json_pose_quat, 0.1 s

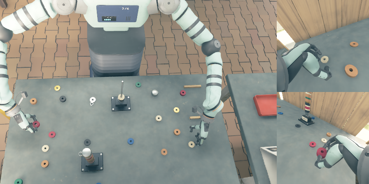R 537 -398 49, -8 46 -88, 98 19 0, 16, tips 14 19 91, 14 58 92, 5 37 56. L 644 345 39, 8 -46 -88, -99 -17 0, 29, tips 13 -11 91, 13 -68 91, 5 -36 62. Base. Camera 899 -55 1142, -42 13 -90, 9 99 10
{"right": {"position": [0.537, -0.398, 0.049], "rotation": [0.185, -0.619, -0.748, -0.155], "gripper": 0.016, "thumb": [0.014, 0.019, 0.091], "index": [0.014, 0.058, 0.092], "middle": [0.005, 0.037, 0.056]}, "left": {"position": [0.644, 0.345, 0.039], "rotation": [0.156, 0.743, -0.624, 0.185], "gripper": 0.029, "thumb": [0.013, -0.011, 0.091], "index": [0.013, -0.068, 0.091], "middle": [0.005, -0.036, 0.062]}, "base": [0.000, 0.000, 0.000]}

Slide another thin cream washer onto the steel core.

{"right": {"position": [0.530, -0.362, 0.078], "rotation": [0.188, -0.606, -0.758, -0.151], "gripper": 0.001, "thumb": [0.014, 0.027, 0.088], "index": [0.015, 0.049, 0.088], "middle": [0.005, 0.037, 0.055]}, "left": {"thumb": [0.013, -0.011, 0.090]}}
